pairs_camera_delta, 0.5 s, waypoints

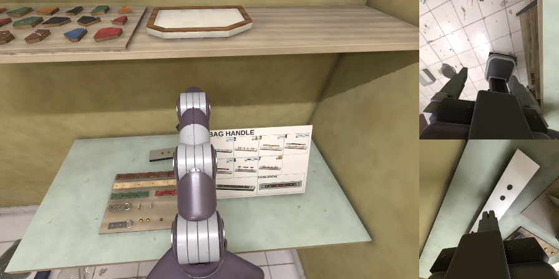R -63 0 974, -1 69 72, 76 47 -44, 3. L -491 470 379, 0 69 73, 44 -65 61, 94. Base. Head -64 47. Camera 780, 0 -68 -73

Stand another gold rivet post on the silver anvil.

R: position x=+45 y=+17 z=+10 rotation rx=+0.3 ry=+3.0 rz=+3.1 grip=-3 | L: position x=+0 y=+0 z=+0 | base forward=+0 left=+0 turn_left=+0.0
